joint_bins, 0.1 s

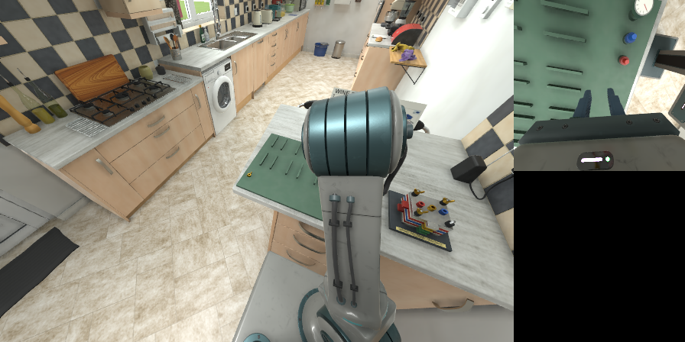R joints -58 28 -57 115 30 52 61, 484 88 126, 0 0 -100, -97 -24 0, 30. Torso joints 581. Base. Camera -6 183 669, 59 27 -76, 42 -91 0

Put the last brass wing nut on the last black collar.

124 130 134 124 128 128 128 69 128 128 128 128
